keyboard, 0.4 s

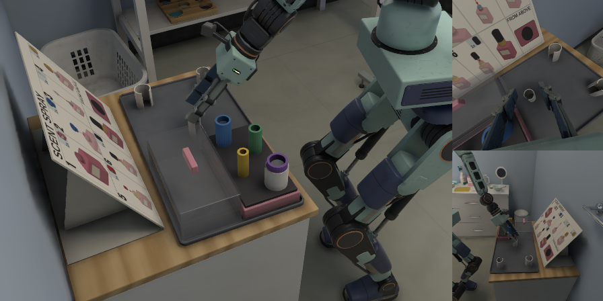R -92 715 891, -62 79 -3, -4 0 100, 55. Camera 803, -2 69 72, 100 3 0

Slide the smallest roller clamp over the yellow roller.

> a1 f19 x13
